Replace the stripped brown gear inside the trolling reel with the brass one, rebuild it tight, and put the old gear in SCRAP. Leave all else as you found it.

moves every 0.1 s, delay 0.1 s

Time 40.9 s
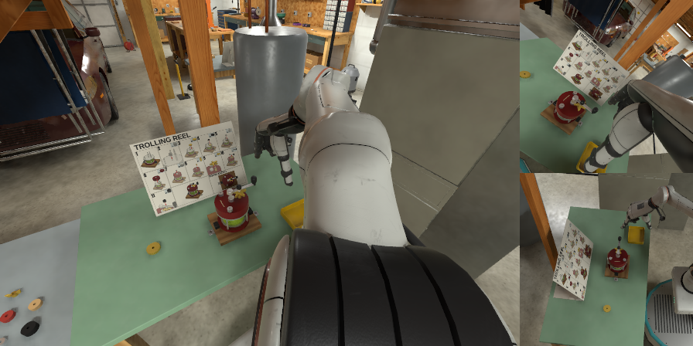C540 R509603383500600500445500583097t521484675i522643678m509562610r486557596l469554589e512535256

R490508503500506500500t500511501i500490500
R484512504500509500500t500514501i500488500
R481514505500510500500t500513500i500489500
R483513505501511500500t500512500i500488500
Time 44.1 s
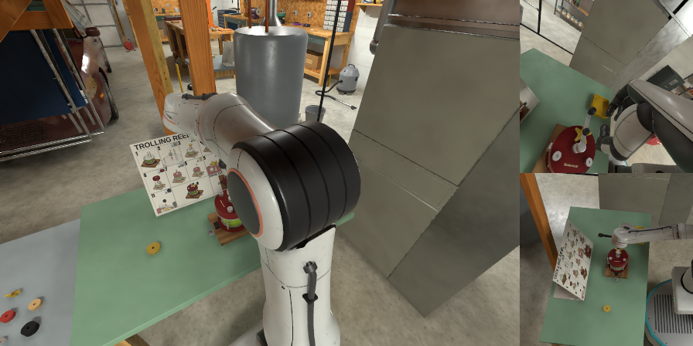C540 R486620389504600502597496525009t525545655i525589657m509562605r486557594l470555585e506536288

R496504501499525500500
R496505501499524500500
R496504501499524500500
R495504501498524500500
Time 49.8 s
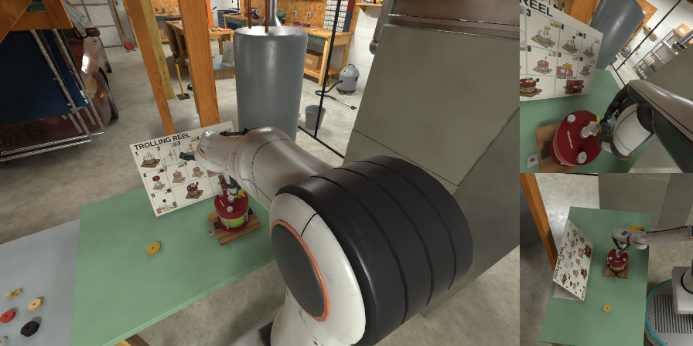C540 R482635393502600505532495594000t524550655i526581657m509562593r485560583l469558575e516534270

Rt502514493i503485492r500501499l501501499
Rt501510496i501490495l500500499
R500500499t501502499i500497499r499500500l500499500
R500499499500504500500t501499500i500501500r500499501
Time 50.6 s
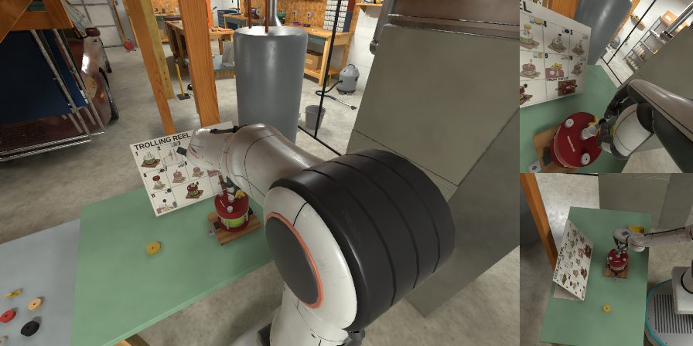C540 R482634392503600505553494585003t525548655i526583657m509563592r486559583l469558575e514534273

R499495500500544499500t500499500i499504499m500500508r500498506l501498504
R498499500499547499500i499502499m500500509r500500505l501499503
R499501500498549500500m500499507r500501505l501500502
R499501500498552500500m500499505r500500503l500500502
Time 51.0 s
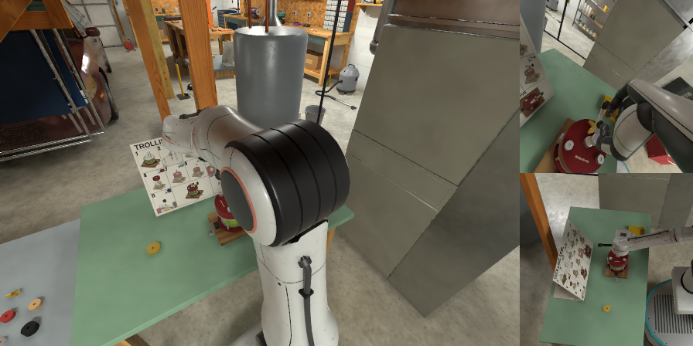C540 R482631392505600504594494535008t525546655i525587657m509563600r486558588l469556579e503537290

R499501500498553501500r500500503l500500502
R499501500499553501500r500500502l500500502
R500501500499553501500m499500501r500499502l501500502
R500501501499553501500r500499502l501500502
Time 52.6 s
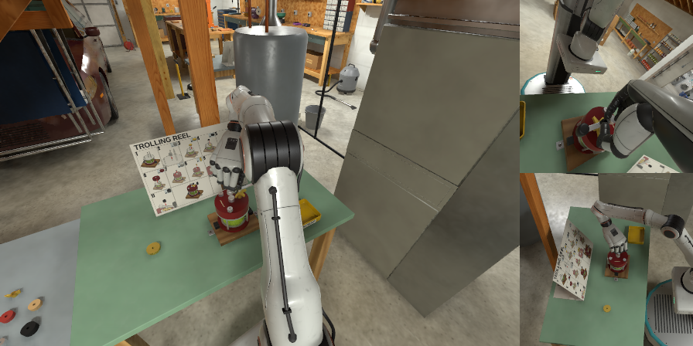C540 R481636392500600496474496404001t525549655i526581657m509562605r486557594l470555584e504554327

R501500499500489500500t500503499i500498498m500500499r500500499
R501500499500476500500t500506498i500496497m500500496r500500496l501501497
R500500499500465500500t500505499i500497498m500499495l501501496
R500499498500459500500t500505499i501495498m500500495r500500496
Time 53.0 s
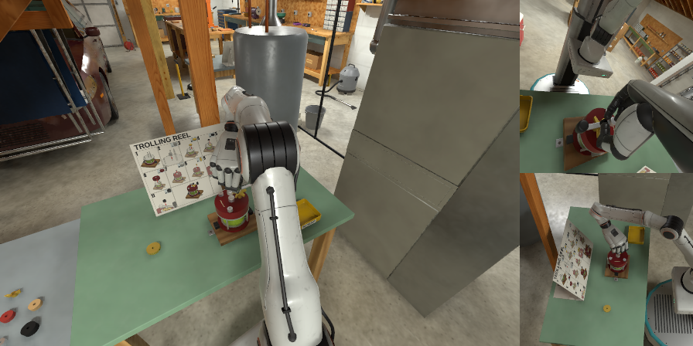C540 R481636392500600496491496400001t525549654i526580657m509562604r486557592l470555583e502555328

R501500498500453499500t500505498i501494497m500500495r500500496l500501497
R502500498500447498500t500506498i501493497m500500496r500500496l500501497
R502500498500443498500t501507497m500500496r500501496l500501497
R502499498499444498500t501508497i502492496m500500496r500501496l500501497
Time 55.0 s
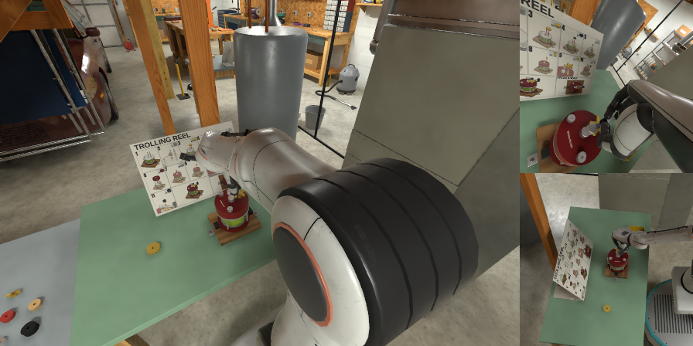C540 R482635393502600505532494594001t525550655i526581657m509564589r486560580l468560573e517534269

Rt500499500i501500500
R500497499500509500500i500501500
R500494499500522500500t500497500i500502500
R499492499500533500500t500497500i499503499
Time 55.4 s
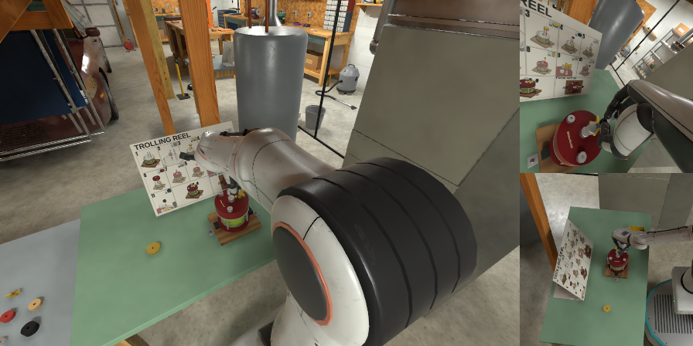C540 R482635392502600505537494593001t524550654i526582657m509564589r486560580l468560573e516534270

R499492499500540499500t500497500i499505500m500499505r500498503l500499502
R499494499500543499500t500499500m500499508r500497509l501497507
R498497500499545499500i500502500m500500508r500500507l501498505
R499500500499548499500m499500508r500499504l501498506
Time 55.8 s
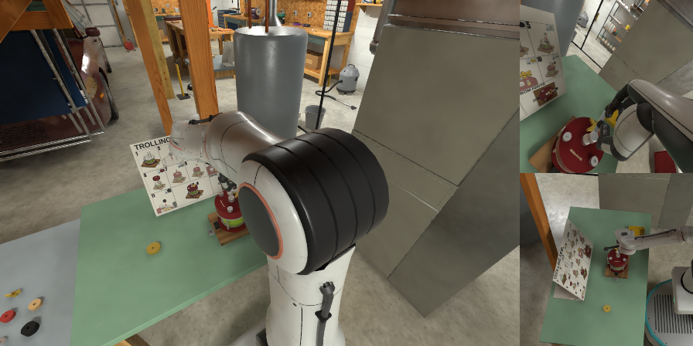C540 R482631392504600505581494558007t524546654i525586657m509563594r486558584l468558576e508535283

R499501500498550500500m500500503r500500503l501499505
R499501500498553500500m500500503l501498504
R499501500498553501500m500500503r500500503l501500502
R499502500499553501500r500500503l501500502
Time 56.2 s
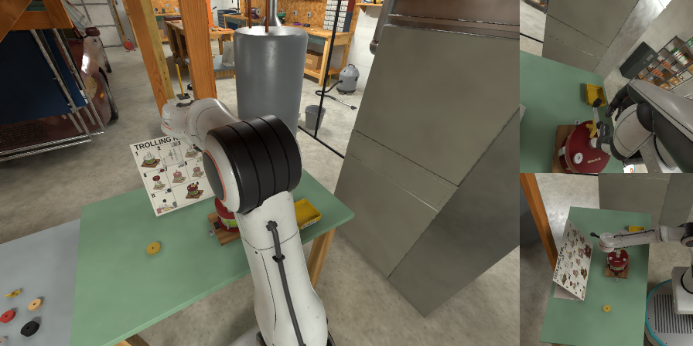C540 R482631392506600501599494486007t524547654i525587657m509563601r486558590l469556583e496542304

R499501500500554501500m500500503r500500503
R499501501499553501500r500499502
R500501501499552502500m500500502
R500503501500549502500
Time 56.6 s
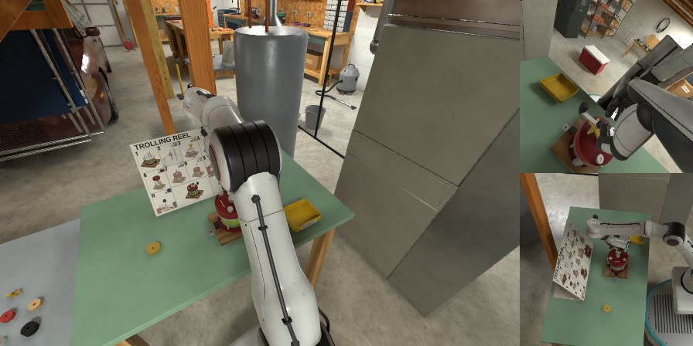C540 R481632391504600497559495419007t524547654i525587657m509562605r486558593l470556585e494553322

R501505500500543501500
R501506500500538501500
R501506500500533502500
R500504500501523502500t500504500i500495500
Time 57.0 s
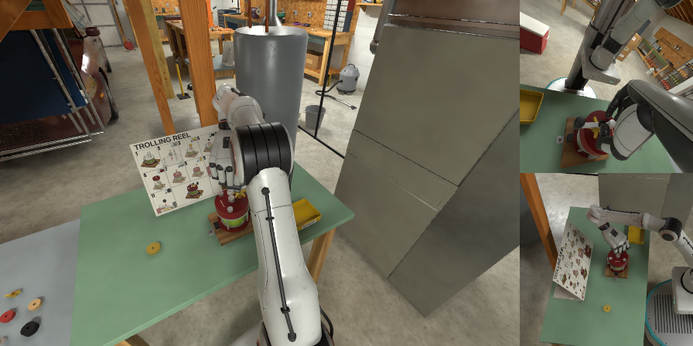C540 R481634392502600496495496400007t524547654i525587657m509562606r486557593l470556585e501556328

R500502500501512501500t500505500
R500500499i500495500
Rt500498500i501494500
Rt500498500
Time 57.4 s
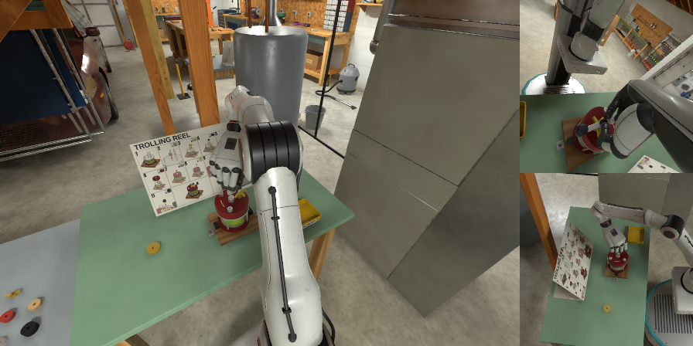C540 R481636392500600496474496403001t524550655i525583657m509562606r486557593l470556585e504555328

Rt500499500i500499500
R501500499500496501500t500504499i500497498m500500499r500500499l500500499
R501500499500483501500t501505498i501497497m500500496r500501497l500500497
R501499499500470500500i501496498m500499495r500500496l500500496
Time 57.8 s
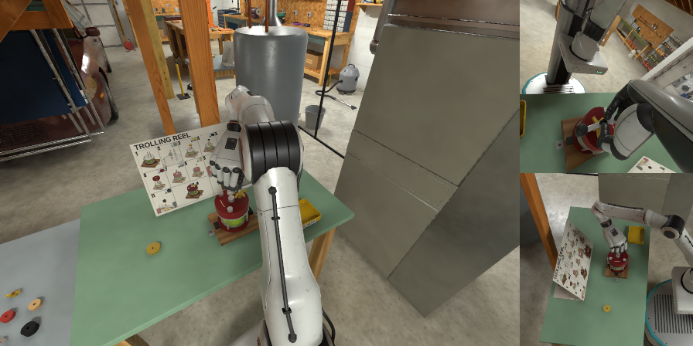C540 R481636392499600496477496403001t524549655i526580657m509562605r486557593l470556584e504555327

R500500498500462499500t501505498i501495498m500500495r500500496
R501500498500457499500t500505498m500500495r500501496l501501497
R501500498500451499500t500506498i501493497m500500496r500501496l501501497
R501500498500446498500m500500496r500501496l501501497
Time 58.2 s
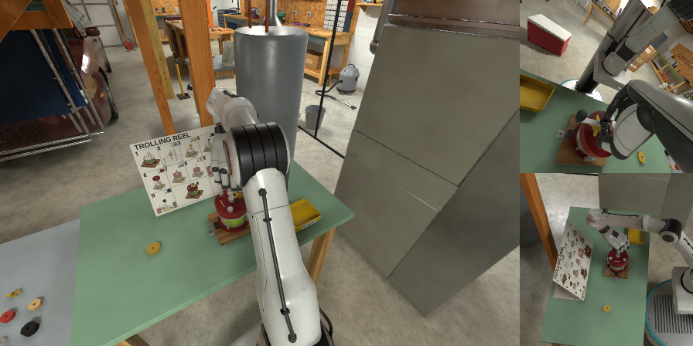C540 R481636392500600497531497405001t525549655i526580657m509562599r486557588l470556580e497555326

R502500498500443498500t501507497i501492496m500500496r499501497l500501497
R502500498500444499500
R502500499500445500500t501509496m500501497r499501497l500501497
R502499499501445500500i502491496m500501497r500501497l500501497
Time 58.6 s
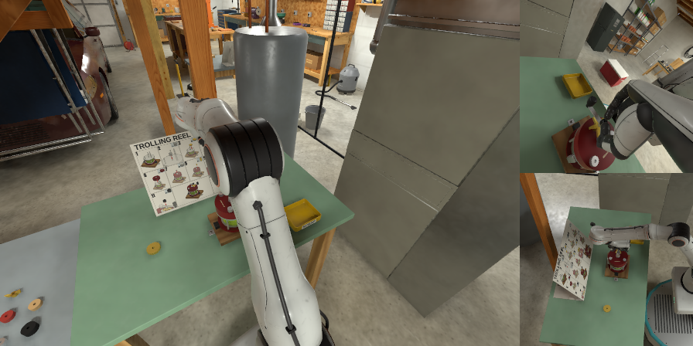C540 R482636392503600498591497460001t524549655i526580657m509562594r486558584l469558576e494546312

R502499500501447500500
R502500500501448500500m500501498r500502498l500501498
R501500500500450501500
R501500500500452501500
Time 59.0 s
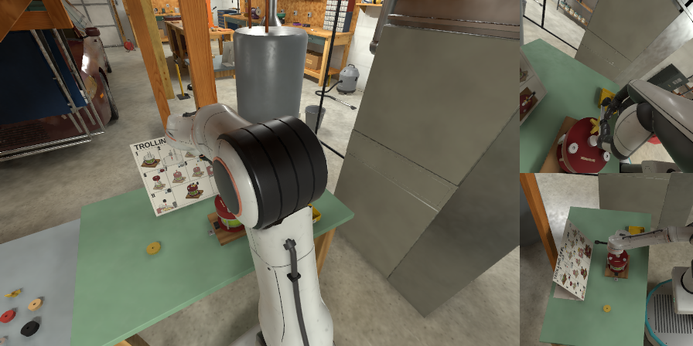C540 R482635392503600500592497539001t524549655i526580657m509563591r486560581l469559573e504537291

R501500500501455501500
R500500499501459501500
R500500499502468500500
R500500499502484500500
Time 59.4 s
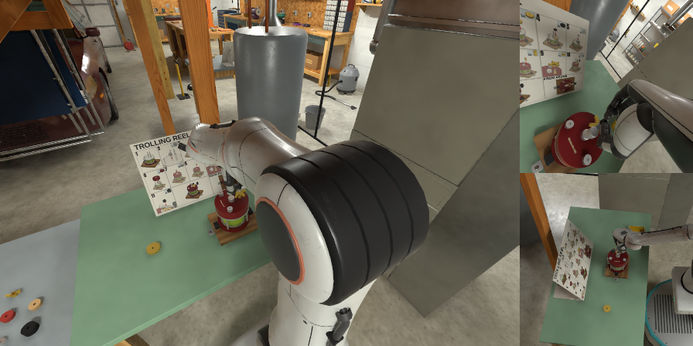C540 R482635393501600500545499589001t524549655i526580657m509564590r486561580l469559572e514534274

hold
hold
Rt501508496i501493496m500500499r500501499
R500499498500503501500t500503499i500497499r500500499
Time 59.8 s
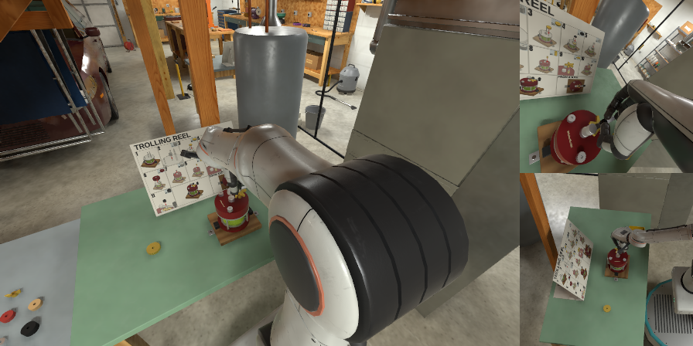C540 R482635393501600502532497595001t524549655i526580657m509564590r486561580l469559572e516534270

R500496498500513501500t500499500i500501500m500500501r500499500
R500494498499526500500t500498500m500500501r500500501
R500492499499537500500t500497500i500502499
R499492499499543500500t500495500i499506500m500499505r500498505l501498505
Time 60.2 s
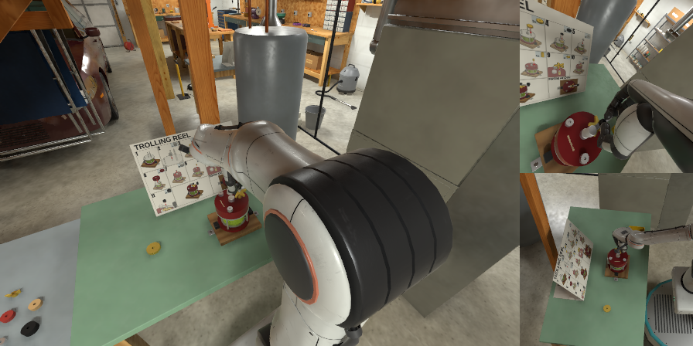C540 R482634392501600502551498586002t524549655i526581657m509564590r486560580l469559572e514534274

R499494499499547500500t500498500m500498510r500499505l500498504
R499498499499549499500m500498511r500499504l501497508
R499501500499550499500m499500508r500496505l500499505
R498501500498552499500m499500503r500497505l500500504
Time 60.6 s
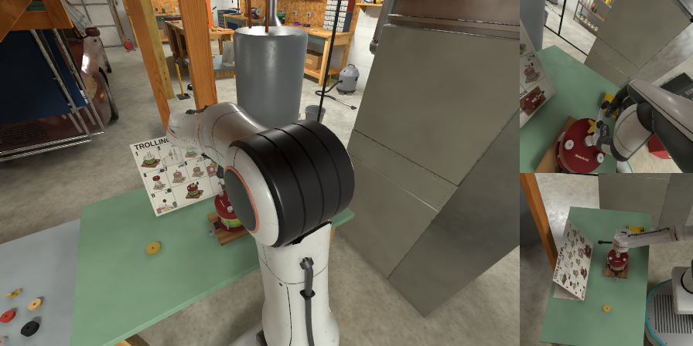C540 R482631392500600502594499533007t524546655i525587657m509562600r486559585l469557578e504536290

R498501499498552499500m500500503r500498504l501500502
R498501500498552499500t501501500i500500499r500500503l501500502
R498501500498552499500m500500502r500500503l501500502
R499501501498552500500r500501502l500500502
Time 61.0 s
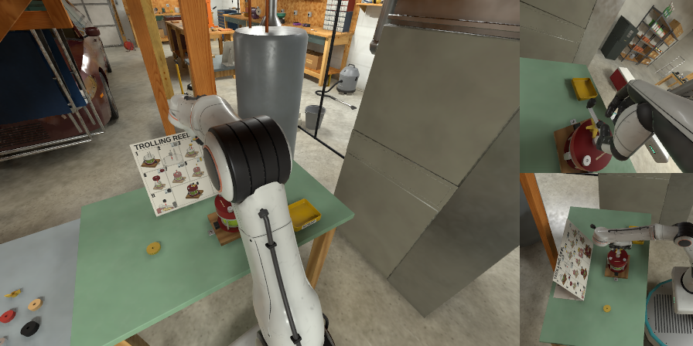C540 R481631391503600500590498456007t524546655i525587657m509561604r486556591l469556582e495546311

R499502501498552501500r500501502
R500502501499551501500l501499501
R501504501499546501500
R501506500499541501500
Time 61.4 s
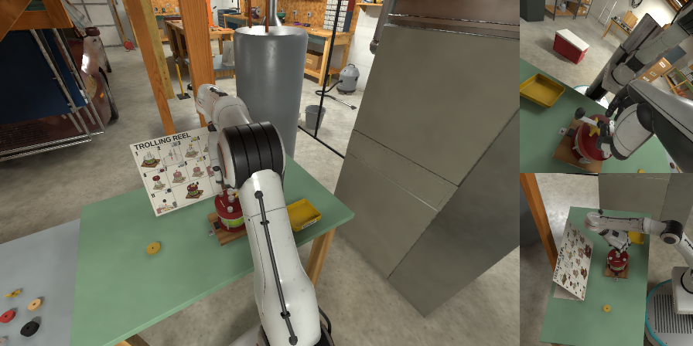C540 R481632391503600497533497406006t525547655i525587656m509562605r486557594l470556584e497555325

R500506500500535502500
R500505500501528502500t500501500i500499500
R501503500501518502500t500505500i500495500
R501501499
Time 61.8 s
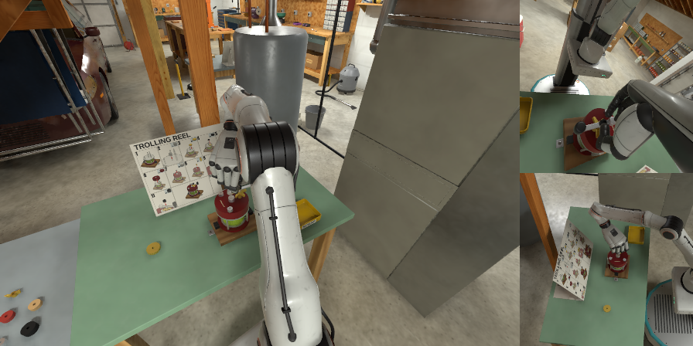C540 R481635392501600496480496402006t525547655i525587656m509562605r486557594l470555585e503555328

Rt500504500i501495500
Rt500499499i501495500
R500500499500500500500t500498499i501495500
Ri500495500
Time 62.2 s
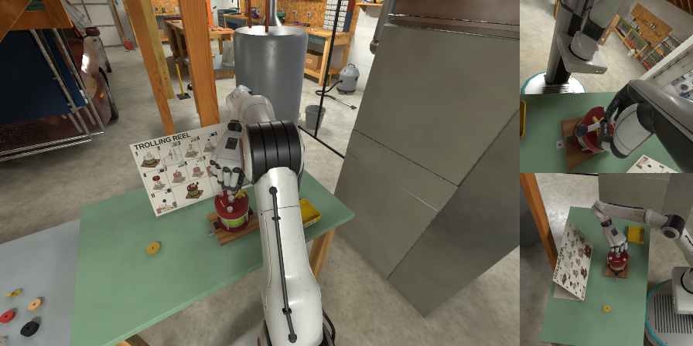C540 R481636392499600497474497403000t525549655i526581657m509561605r486557594l470555585e504554327

R500499499500489500500t500503499i500498499r500501499l500500499
R501500499500476500500t500505499i500497498m500500497r500501497l500501497
R501500499500465500500m500500496r500500496l500500496
R501500498501459499500t501506498i501495497m500500495r499500496l500500496
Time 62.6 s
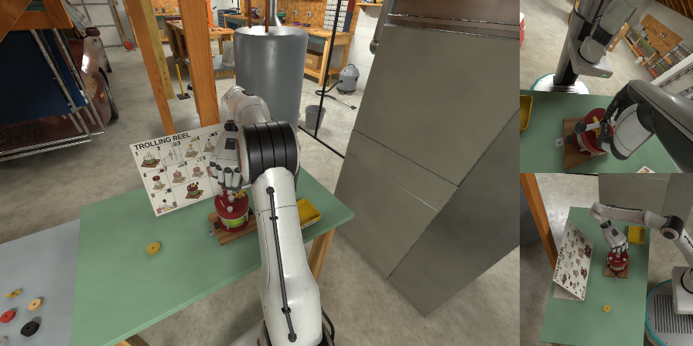C540 R481636392499600496491496400000t524549655i526580657m509562604r486557592l470556583e502555328

R501500498501453499500t501506498i501494497m500500495r499500496l500501496
R501500498501448499500t500507497i501493496m500500496r500500496l501501497
R502500498501445499500i501492496m500500496r500501496l501501497
R503500498501443500500t501508497m500500496r500501496l501501497
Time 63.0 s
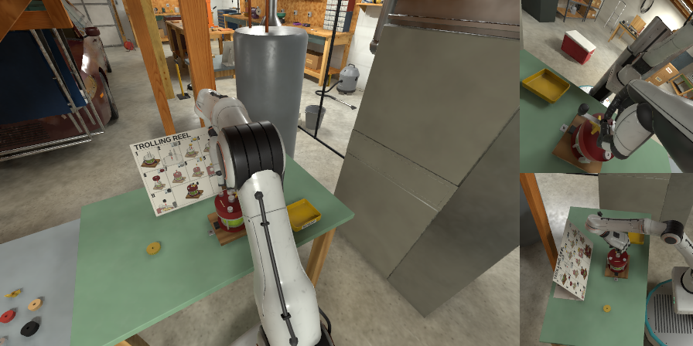C540 R481636391501600498558498418000t525550655i526580657m509562598r486557587l470557578e495552322

R503499499501443501500t501509496i502491496m500500496l500501497
R503499499501444501500m500501496r500501497l500501497
R503499500501446501500
R502500501500447502500t501510496m500501497r500502498l500501498
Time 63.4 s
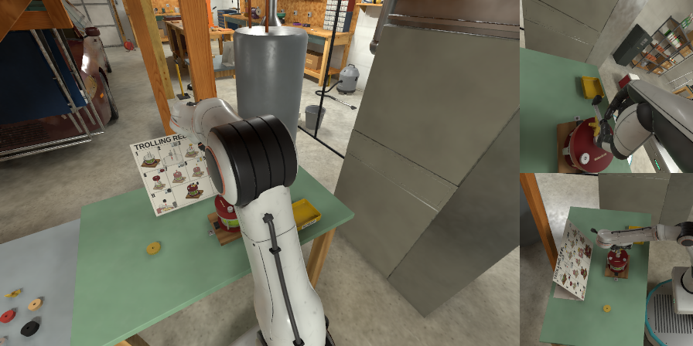C540 R482635392499600499600501491001t524549655i526580657m509562593r486558583l469558574e498541303

R502500501500447502500
R501500501501447501500m500501498r499502498
R500500500502450500500
R500500500503455500500
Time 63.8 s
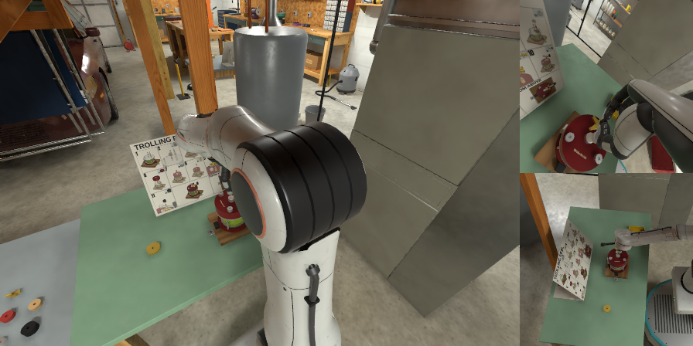C540 R482635392498600497576504565001t524549655i526580657m509563590r486560580l469559573e509535283

R500500500503465500500
R500500499502480500500
hold
hold
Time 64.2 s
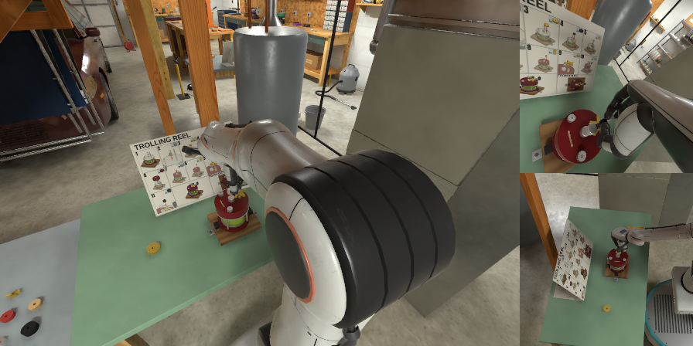C540 R482635393500600498533502594001t524550655i526580657m509564589r485561580l469559572e515534272

R500500499i501492496r500501499
Rt500504498i500496498
R500499499500502500500t500499500i501500500r500499500
R501496499499516500500i500501500r500499500
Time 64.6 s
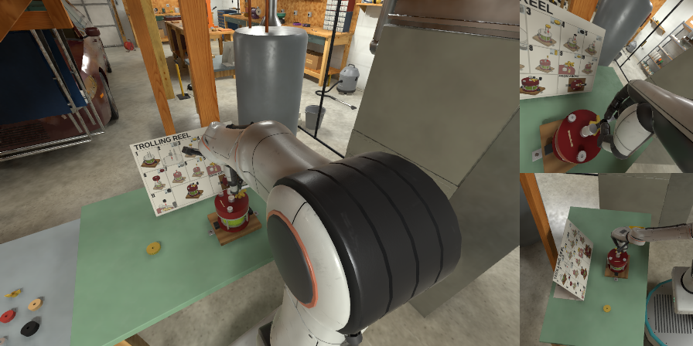C540 R482635393500600499533501594001t524550655i526581657m509564589r486561580l469559572e516534271

R501493498499531501500t500498500i500502500
R500492499499541501500t500497500i499503500m500500501r500500501l500500501
R500492499498547500500t500496500i499506500m500499507r500499502l500499502
R499495499498550499500t500498499i499504499m500497510r500498508l501497507
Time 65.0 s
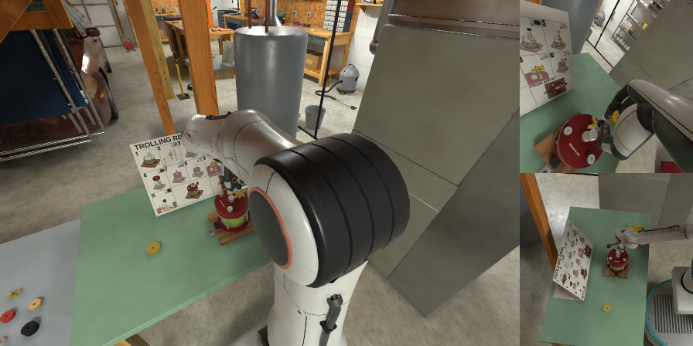C540 R482632392496600499574504567005t524547655i526583657m509564590r486560581l469559573e512534278

R498498499499552499500m500498511r500498506l501498504
R498500499499553498500m500500508r500499504l501498507
R498501499498554497500t500501500r500500503l501499506
R497501499497555497500m500500503r500500503
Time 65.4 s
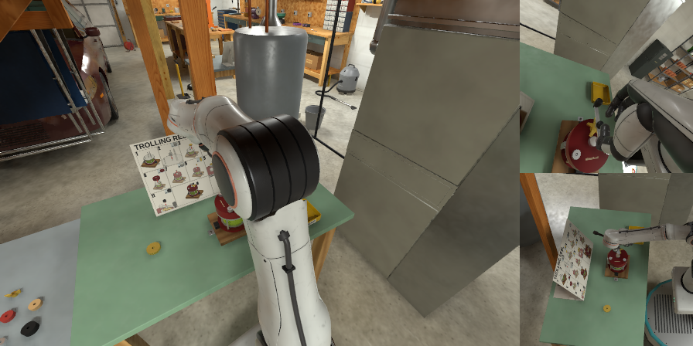C540 R482631392497600502600503493007t524546654i525587657m509561603r486558587l469556580e501539297

R497501500497555497500r500500503
R498501501497555498500r500500503l500500501
R499502501497557499500m499501501r500500503
R500503501498555500500
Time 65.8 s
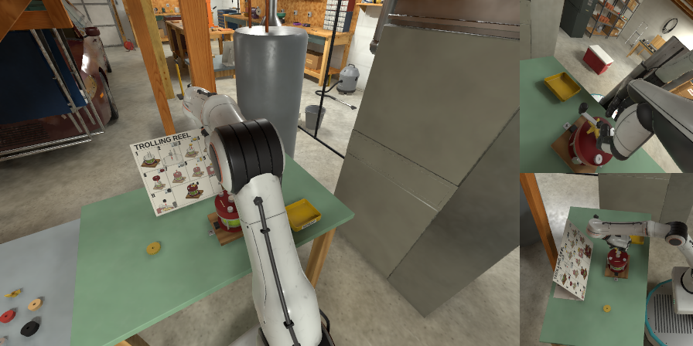C540 R481631391502600499561498421006t524547654i525587657m509561605r486558592l469555584e495550318

R500505502499549501500
R500506501499543502500r500499501
R500506500499536502500
R501505500500529502500t500503500i500497500
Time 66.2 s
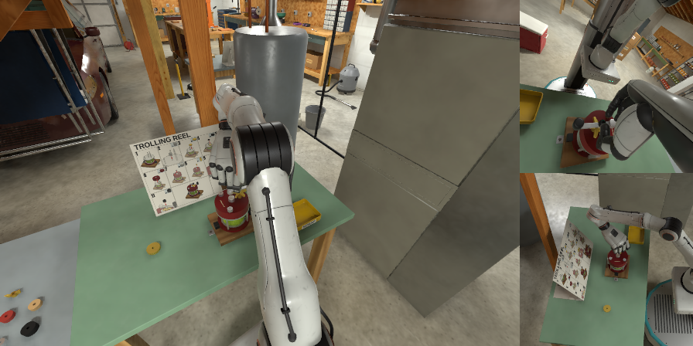C540 R481634392501600496494496400006t524547654i525587657m509562605r486557594l469555584e500555327

R501502500501517502500t500505500i500495500
R501500499
Rt500499500i501495500
Ri501495500
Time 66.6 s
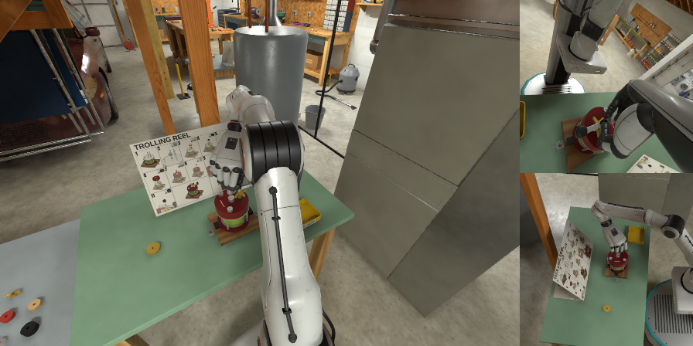C540 R481636392500600497474497404002t524549655i525584657m509562605r486557594l469555584e504554327

Ri501494500l501500500
R500499499500497500500i501494500
R500499499500485500500t500501500i500499499
R501500499500472500500t501504499i501497497m500500499r500501498l500500499
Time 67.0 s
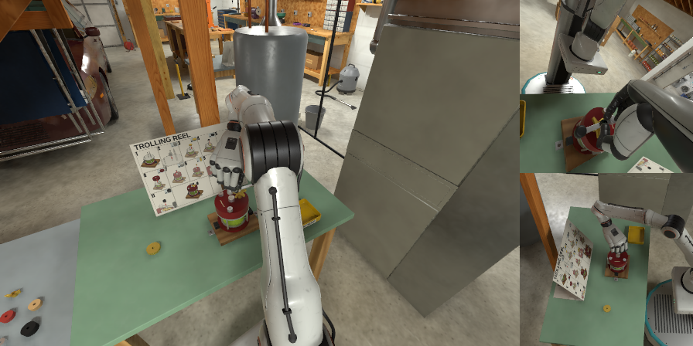C540 R481635392499600497479496402001t524548655i526579658m508562605r486557594l470555584e504554327

R501501499501463499500i500497497m500500496r500500496l500501497
R501500498501457499500t500505498i500495497m500500495r500500496l501500496
R501500498501451499500t500505498i500493497m500500495r500500496l501501496
R502500498501447499500t500506498i501493497m500500496r500500496l501501497
